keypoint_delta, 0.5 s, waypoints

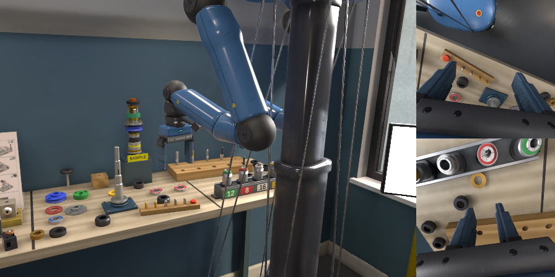R 136 369 1391, 0 100 0, -89 0 -45, 34. L -99 326 1013, 0 100 0, -75 0 -67, 94. Base. Camera 548, 0 24 97, 100 -2 0

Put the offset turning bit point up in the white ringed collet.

R456520679501499499499500504 L500500500 B500500500
